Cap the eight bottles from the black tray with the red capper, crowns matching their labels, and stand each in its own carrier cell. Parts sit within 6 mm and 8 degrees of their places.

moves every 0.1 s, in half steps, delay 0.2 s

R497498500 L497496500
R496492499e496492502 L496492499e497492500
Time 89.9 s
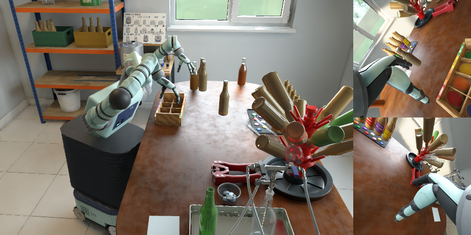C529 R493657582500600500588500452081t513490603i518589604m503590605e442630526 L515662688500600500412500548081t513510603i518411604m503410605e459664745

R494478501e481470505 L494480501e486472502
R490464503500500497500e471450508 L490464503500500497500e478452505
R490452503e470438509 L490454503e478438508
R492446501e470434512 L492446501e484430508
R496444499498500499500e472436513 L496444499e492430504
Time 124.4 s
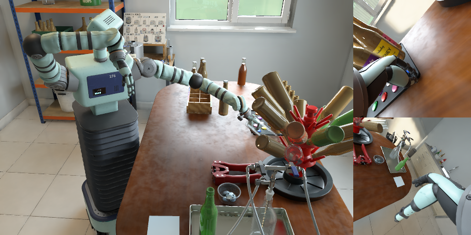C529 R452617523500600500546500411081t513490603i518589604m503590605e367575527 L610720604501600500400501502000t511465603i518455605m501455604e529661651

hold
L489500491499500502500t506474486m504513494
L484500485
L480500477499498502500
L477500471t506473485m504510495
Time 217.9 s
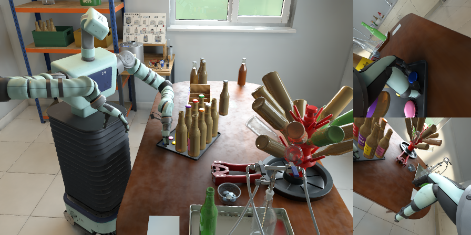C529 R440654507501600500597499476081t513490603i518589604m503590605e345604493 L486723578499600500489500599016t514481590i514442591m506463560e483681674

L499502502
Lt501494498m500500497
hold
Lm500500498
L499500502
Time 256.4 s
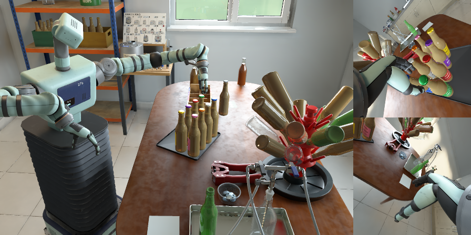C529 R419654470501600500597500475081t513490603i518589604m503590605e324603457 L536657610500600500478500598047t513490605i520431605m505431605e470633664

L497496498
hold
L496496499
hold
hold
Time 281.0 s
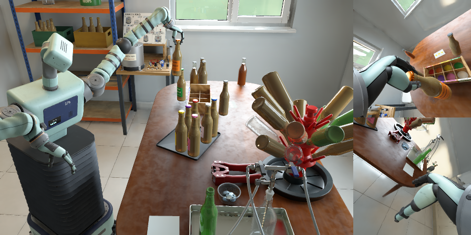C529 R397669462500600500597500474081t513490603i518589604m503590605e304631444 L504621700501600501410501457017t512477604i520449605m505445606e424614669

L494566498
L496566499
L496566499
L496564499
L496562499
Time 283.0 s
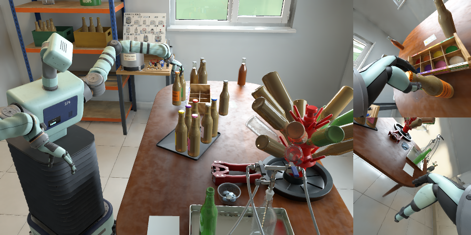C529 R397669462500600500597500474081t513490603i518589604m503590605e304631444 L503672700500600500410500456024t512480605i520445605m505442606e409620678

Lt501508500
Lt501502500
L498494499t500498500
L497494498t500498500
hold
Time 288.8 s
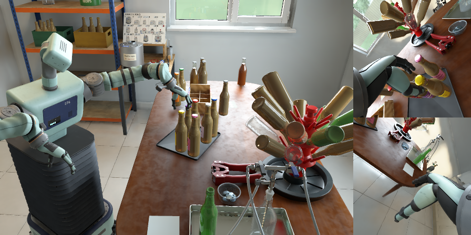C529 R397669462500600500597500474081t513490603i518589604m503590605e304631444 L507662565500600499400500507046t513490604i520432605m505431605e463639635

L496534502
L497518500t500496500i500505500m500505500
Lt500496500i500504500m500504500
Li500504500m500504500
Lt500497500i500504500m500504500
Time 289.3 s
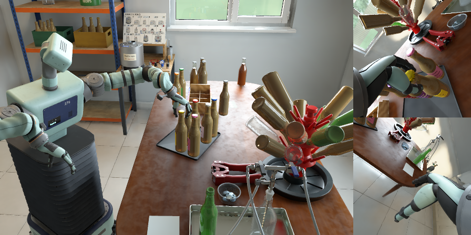C529 R397669462500600500597500474081t513490603i518589604m503590605e304631444 L508671565500600499400500507035t513485604i520438605m505437605e463644637

Lt500497500i500504500m500504500
Lt500496500i500504500m500504500
Li500504500m500504500
Lt500501500i500504500m500504500
Li500504500m500504500
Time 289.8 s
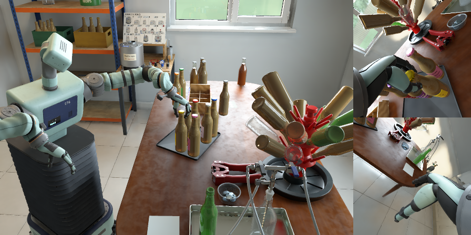C529 R397669462500600500597500474081t513490603i518589604m503590605e304631444 L508671565500600499400500507025t513481604i520444605m505443605e463644637

Li500502500m500500501
L498496503t500490498i499502499m500502499
L498488503t501482496i499505498m500506497
L496478502t501481495i499508497m499509496
L494464501t501482495i499510497
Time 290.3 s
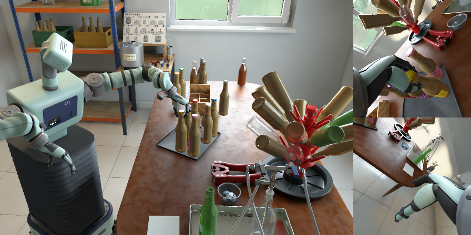C529 R397669462500600500597500474081t513490603i518589604m503590605e304631444 L508671565500600499400500507022t513480604i520446605m505445605e463644637

L490456500501498498500t501481494m499510495
L480464502500494500500t502480494i498512496m500511495
L472480506500490500500
L462492513500486500500m500511496
L454494523500484500500
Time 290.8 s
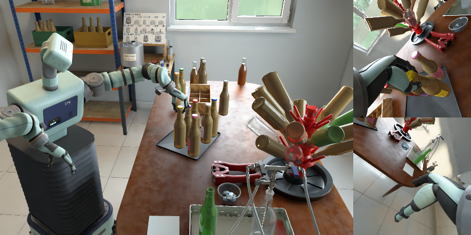C529 R397669462500600500597500474081t513490603i518589604m503590605e304631444 L505664565500600499400500504019t513478604i521448605m505447605e463640637

L449492539500478500500
L447492555500474500500
L451494571502470501500
L457494583502466501500
L463494593500464503500
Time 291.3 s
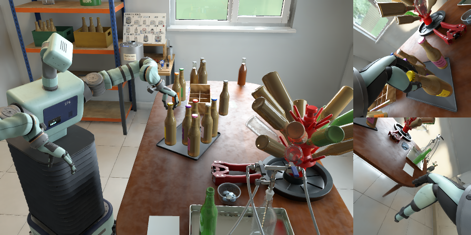C529 R397669462500600500597500474081t513490603i518589604m503590605e304631444 L493665575501600499401501484019t513478604i521448605m505447605e459634644

L465494600500464503500
L470492603502464501500
L474492604502462501500
L478494605502462501500
L481494605502462501500
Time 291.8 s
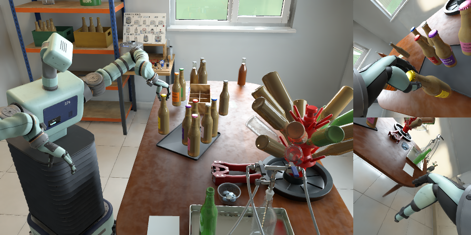C529 R397669462500600500597500474081t513490603i518589604m503590605e304631444 L484664601500600499412500452019t513478604i521448605m505447605e444626661

L484494604502462501500
L487492604502464501500
L488492605500464500500
L490492607500462500500
L490492607503462500500e449492513
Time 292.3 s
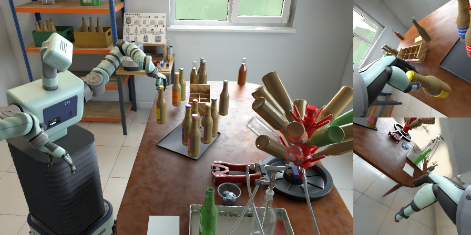C529 R397669462500600500597500474081t513490603i518589604m503590605e304631444 L480665630500600499434499425019t513478604i521448605m505447605e422618673

L491494605503462500500e459496511
L494494605502464501500e467496507
L497492604502464501500e475496503
L500492604501462498500e484496500
L501494602501464498500e493496499
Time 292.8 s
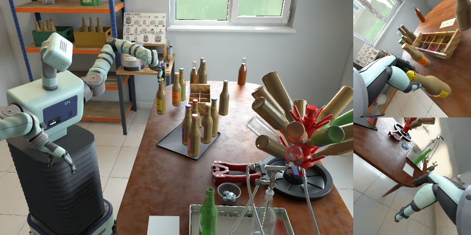C529 R397669462500600500597500474081t513490603i518589604m503590605e304631444 L479665659499600499464499407019t513478604i521448605m505447605e407616677

L504492602503466500500e504498498
L507492597503466500500e515502497
L509492589503468500500t503479493e522504497
L511492577503472500500
L512492563501476498500
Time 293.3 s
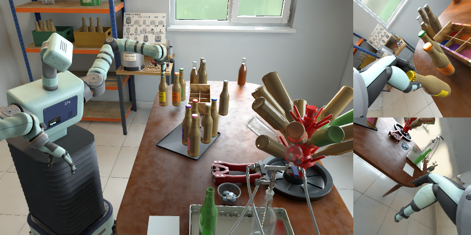C529 R397669462500600500597500474081t513490603i518589604m503590605e304631444 L481665686499600499497499400019t513478604i521448605m505447605e405616677

L513494551501480498500
L514502537503486500500
L511510524503490500500
L508518516501494498500
L504520508
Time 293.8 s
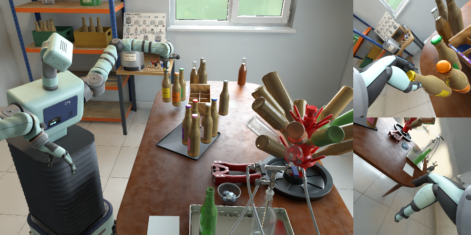C529 R397669462500600500597500474081t513490603i518589604m503590605e304631444 L485666701499600500516500401018t513478604i521448605m505447605e413617676

L499514504500498500500
L497510500t501484495i498508497m500507497
L497504498t500494499i499503499m500503499
Lt500501500i500499500m500499500
L498498499t500501500i500499500
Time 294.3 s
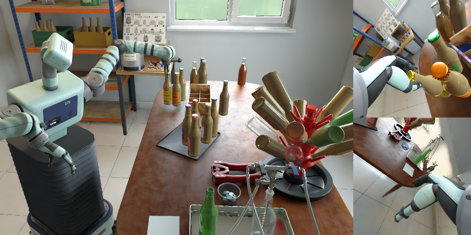C529 R397669462500600500597500474081t513490603i518589604m503590605e304631444 L486672703499600500519500402019t513479604i521448605m505447605e416618675

L501496498t500501500i500498500m500498500e503508502
Lt500502500i500498500m500497500
Lt500505500i500493500m500493500
Lt500511499i500488500m500488500
Lt500510500i500488500m500489500
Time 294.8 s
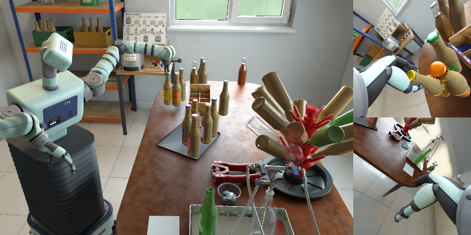C529 R397669462500600500597500474081t513490603i518589604m503590605e304631444 L486672702499600500519500402026t513482605i521445605m505444605e416619676

Lt500505500i499492500m501493500
hold
Lt500499500
L497496498
hold
hold
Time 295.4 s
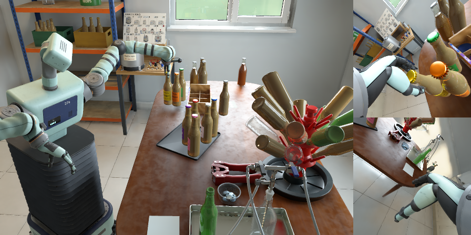C529 R397669462500600500597500474081t513490603i518589604m503590605e304631444 L486672702499600500519500402047t513491604i520431605m506432605e416619676

hold
L497480500
L498460499500502500500
L500444490500508500500
L503436477500514500500
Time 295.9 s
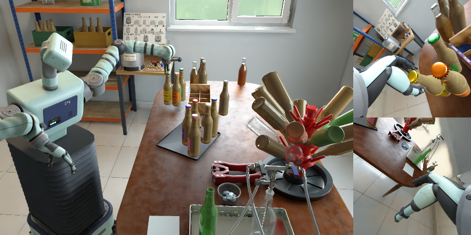C529 R397669462500600500597500474081t513490603i518589604m503590605e304631444 L486669702499600500519500402046t513490604i520431605m506432605e416618675

L509446453501524498500
L514462434500532500500e496502502
L518472425500536500500e503506502
L519478424498536499500e507504501
L518482422498536499500e511504499
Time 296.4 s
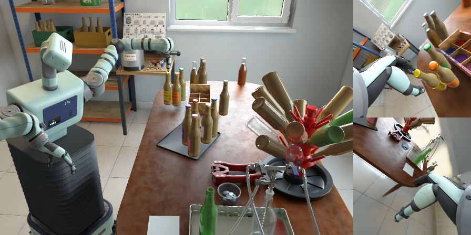C529 R397669462500600500597500474081t513490603i518589604m503590605e304631444 L489656690499600500498500400046t513490604i520431605m506432605e414617675

L516484421500536500500e515506497
L516484421499536502500e521508496
L519486421497536500500
L519488421498536499500
L518490422498536499500
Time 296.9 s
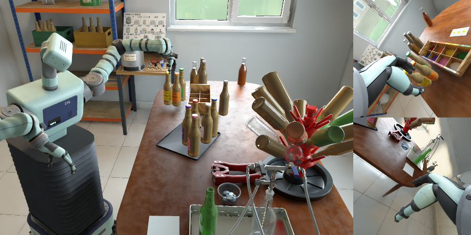C529 R397669462500600500597500474081t513490603i518589604m503590605e304631444 L495652668499600500464500407046t513490604i520431605m506432605e416618675

L519492421498536499500
L519492421500536500500
L519494421499536502500
L519496421497536500500
L518496420498536499500
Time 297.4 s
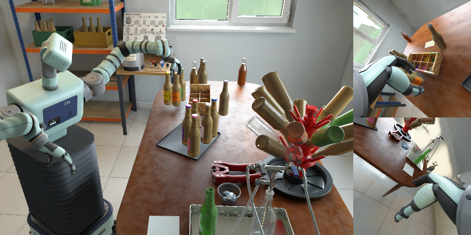C529 R397669462500600500597500474081t513490603i518589604m503590605e304631444 L500650646500600501434500425046t513490604i520431605m506432605e424620673

L516496421498538499500
L518498422498538499500
L519498421500536500500
L519500421500536500500
L519502421498536499500
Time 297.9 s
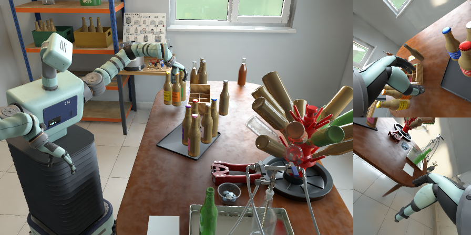C529 R397669462500600500597500474081t513490603i518589604m503590605e304631444 L506650624500600500412500453046t513490604i520431605m506432605e434622668

L518502422498536499500
L518502422498536499500
L518502422498536499500
L518504422498536499500e537506460
L519506421498536499500e536506457
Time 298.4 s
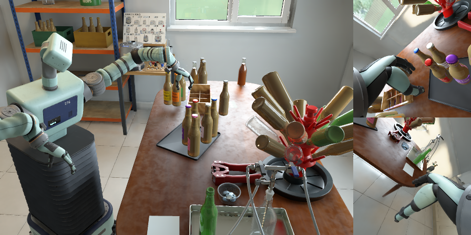C529 R397669462500600500597500474081t513490603i518589604m503590605e304631444 L512652602500600500401500485046t513490604i520431605m506432605e445626659

L518506420498536499500e539514454
L516506421500536500500
L517508424500536500500
L518508422498538499500
L518506422498536499500
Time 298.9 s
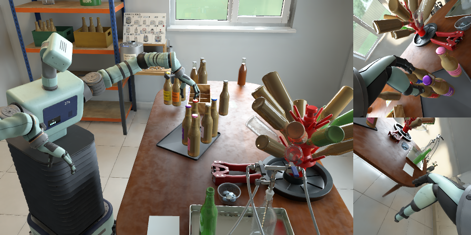C529 R397669462500600500597500474081t513490603i518589604m503590605e304631444 L517654580499600501402499520046t513490604i520431605m506432605e455629647

L519506424498536499500
L517504427498534499500
L513502441498526499500
L508498461498518499500
L502496481498510499500
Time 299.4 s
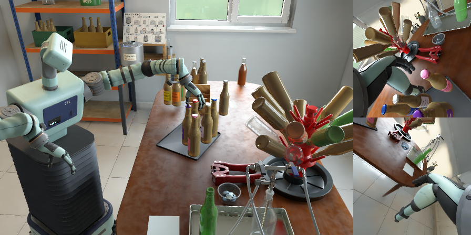C529 R397669462500600500597500474081t513490603i518589604m503590605e304631444 L522657558499600500414499551046t513490604i520431605m506432605e464634632

hold
L499498502
hold
hold
hold
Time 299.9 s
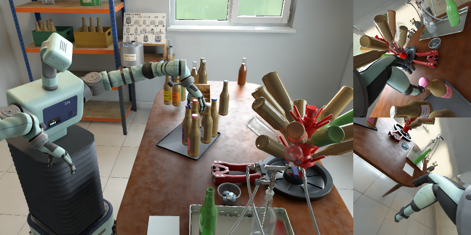C529 R397669462500600500597500474081t513490603i518589604m503590605e304630444 L523657554500600500418500557046t513490604i520431605m506432605e465635627

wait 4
L498496503
hold
hold
hold
L496512502
L495530503
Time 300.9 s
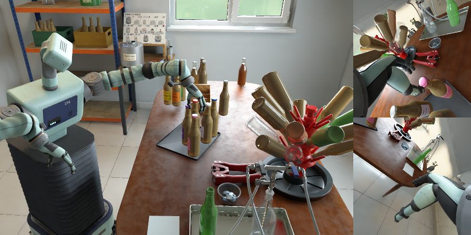C529 R397669462500600500597500474081t513490603i518589604m503590605e304631444 L524657555500600500417500556046t513490604i520431605m506432605e465635627

L496542505
L496550505t500497500i500503500m500503500
L496546502t500495500i500505500m500505500
L497536500t500495500i500505500m500505500
L497518500t500495500i500505500m500505500
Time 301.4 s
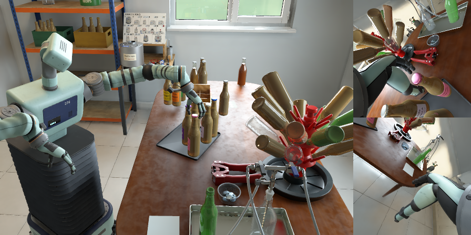C529 R397669462500600500597500474081t513490603i518589604m503590605e304631444 L523666555500600500417500556045t513490604i520432605m506432605e465639630

Lt500496500i500505500m500505500
Lt500496500i500505500m500505500
Lt500496500i500504500m500505500
Lt500496500i500504500m500505500
Lt500496500i500504500m500505500
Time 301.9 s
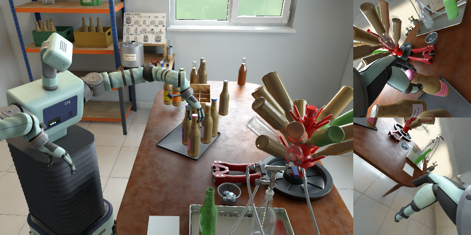C529 R397669462500600500597500474081t513490603i518589604m503590605e304631444 L523671555500600500417500556030t513483604i520440605m506440605e465641631

Lt499496500i500505500m500501500
Lt499500500i501500500m500501500
Lt500492498i500503499m500505498
Lt502485496i499507498m499509497
L499496502t502482494i498509497m499510495
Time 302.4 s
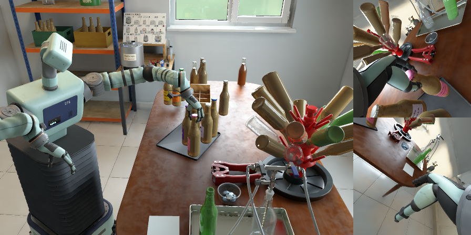C529 R397669462500600500597500474081t513490603i518589604m503590605e304631444 L523671555500600500417500556023t513479605i520444606m506444606e465641631

L499488502m499510496
L497478500t502481494i498509497m500511496
L494462501t502480494i499510498
L489456501500498500500t502480493i499510497m500511495
L481464498500494500500
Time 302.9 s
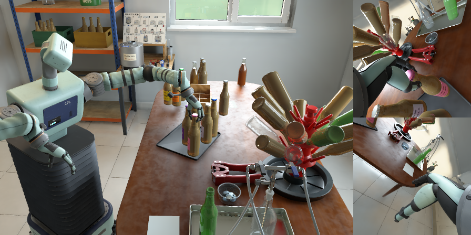C529 R397669462500600500597500474081t513490603i518589604m503590605e304631444 L523670555499600500418500557019t513477604i520445605m505446605e465641631

L475480496500490500500m500512495
L468492495500486500500
L458494498500482500500
L445492505500478500500
L436492516500474500500
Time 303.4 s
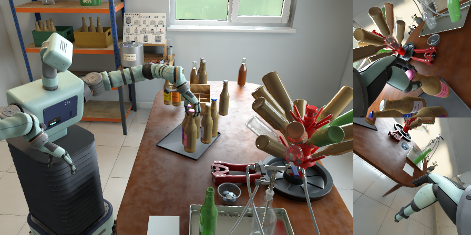C529 R397669462500600500597500474081t513490603i518589604m503590605e304630444 L518665554500600500414500550019t513477604i520445605m506446606e464637631

L434492529500470500500
L432494541500468500500
L437494555502464501500
L444494565500462503500
L450492573500462503500
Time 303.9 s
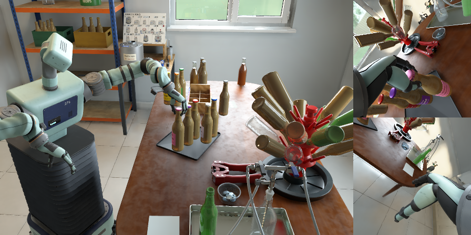C529 R397669462500600500597500474081t513490603i518589604m503590605e304630444 L502664560501600499404501527019t514477604i520445605m506446606e461632639

L455492579502464501500
L460492583502464501500
L464494584502462501500
L470494583502462501500
L473494583502462501500
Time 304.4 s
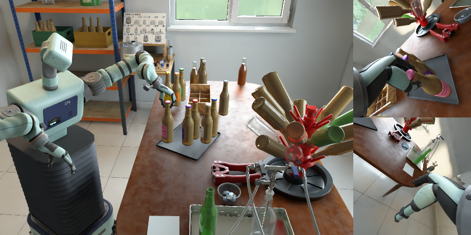C529 R397669462500600500597500474081t513490603i518589604m503590605e304631444 L489664580501600499400501492019t514477604i520445605m506446606e451627653

L476494585502462501500
L479492585502462501500
L482492588502462501500
L483494589502462501500
L483494589502462501500
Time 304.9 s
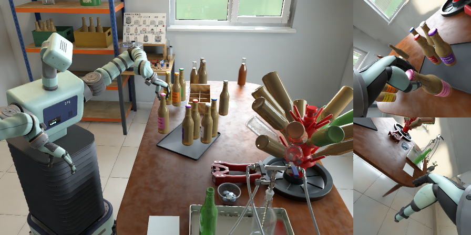C529 R397669462500600500597500474081t513490603i518589604m503590605e304631444 L483664603501600500410500457019t514477604i520445605m506446606e438624665

L486492588502462501500e452500528
L489492588502462501500
L491494589500462500500
L491494589500462500500
L492494588502462501500
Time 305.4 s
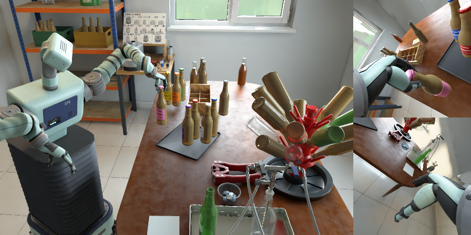C529 R397669462500600500597500474081t513490603i518589604m503590605e304631444 L480664627500600500430500428019t514477604i520445605m506446606e423623674

L495492587502462501500e467496510
L496492589500462500500e471500508
L496494589501462498500e475496506
L495494587503462500500e482494504
L497492584502464501500
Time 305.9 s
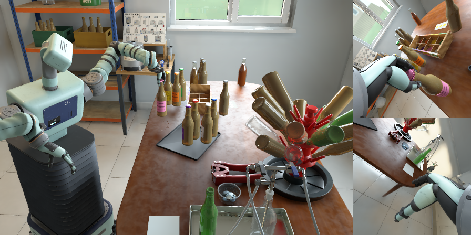C529 R397669462500600500597500474081t513490603i518589604m503590605e304631444 L479665651500600499460499408019t514477604i520445605m506446606e411621678

L498492580500466500500
L500492574501468498500
L501492567503472500500e504500498
L499494556503476500500
L500494546501480498500
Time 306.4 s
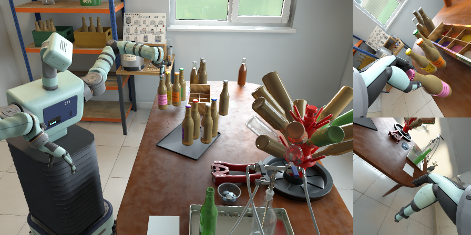C529 R397669462500600500597500474081t513490603i518589604m503590605e304631444 L479665674500600499493499400019t514477604i520445605m506446606e407619678

L498502534500486500500
L497512523500490500500
L497516513501494498500
L498518506
L498516503500498500500
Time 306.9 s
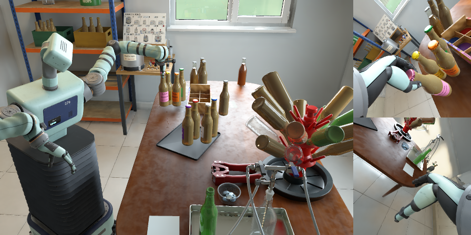C529 R397669462500600500597500474081t513490603i518589604m503590605e304631444 L479667685499600500510500401019t514477604i520445605m506446606e408620678

L497512500t501485496i498508498m499509496
L496504499t500495499i499503499m500503499e505508504
Lt500501500i500499500m500499500
L498494499t500501500m500498500
L500492497t500501500i500498500m500498500
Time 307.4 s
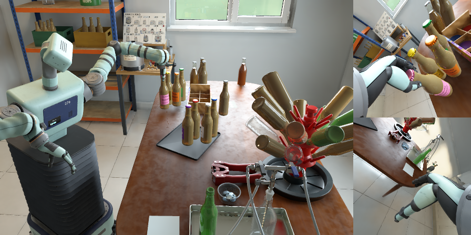C529 R397669462500600500597500474081t513490603i518589604m503590605e304631444 L480672686500600500512500401020t513478604i520445605m506446606e409621679

L500494497t500502500i500498500m500498500
Lt500505500i500494500m500493500
Lt500510500i500489500m500488500
Lt499509500m500489499
L497494500m500494499
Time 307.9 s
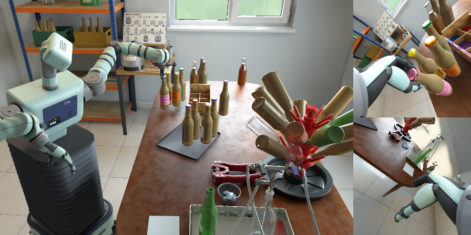C529 R397669462500600500597500474081t513490603i518589604m503590605e304631444 L480671686500600500512500401028t513481604i520441605m506442606e409621679

L497480500
L497462500
L497442500
L497428500
L497436500
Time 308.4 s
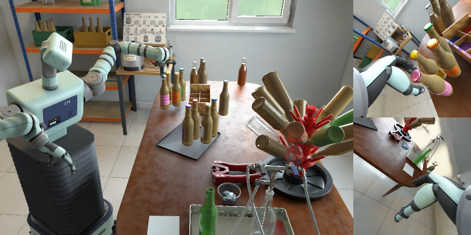C529 R397669462500600500597500474081t513490603i518589604m503590605e304631444 L480668686500600500512500401046t513490604i520432605m506431605e409620678

L498454499
L498474499
hold
hold
hold
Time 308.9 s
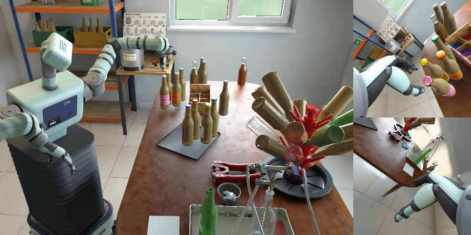C529 R397669462500600500597500474081t513490603i518589604m503590605e304631444 L480654686500600500512500401046t513490604i520432605m506431605e409616676

B501499502
B506495510
B513490521
B521485533
B527480543
